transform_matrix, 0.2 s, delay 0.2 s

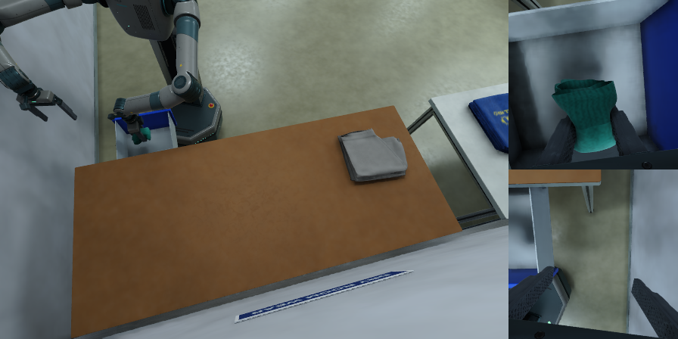R 637 -276 983, 0 0 -100, 24 -97 0, 124. L 559 36 784, -1 0 -100, -91 -41 1, 43. Base. Camera 1169 724 2034, -39 -3 -92, -17 98 4
right matrix: 0.970 0.245 -0.002 0.637 0.245 -0.970 0.002 -0.276 -0.002 -0.002 -1.000 0.983; gripper: 0.124
left matrix: 0.412 -0.911 -0.007 0.559 -0.911 -0.412 0.001 0.036 -0.003 0.006 -1.000 0.784; gripper: 0.043
base: 0.000 0.000 0.000

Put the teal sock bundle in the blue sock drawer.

right matrix: 0.970 0.245 -0.003 0.637 0.245 -0.970 0.001 -0.276 -0.003 -0.002 -1.000 0.983
left matrix: 0.408 -0.913 0.001 0.559 -0.913 -0.408 0.000 0.036 0.000 -0.001 -1.000 0.711
